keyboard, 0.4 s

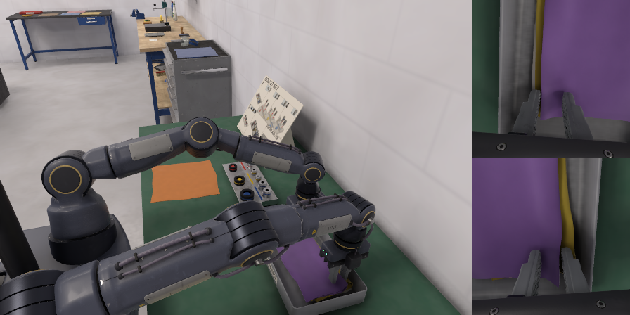R 267 704 576, -1 100 0, 95 1 32, 23. L 205 703 757, 0 100 0, -95 0 -32, 25. Base. Camera 1596, 0 51 86, 100 0 0

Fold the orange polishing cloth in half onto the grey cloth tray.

R> a1 r15 L> r14
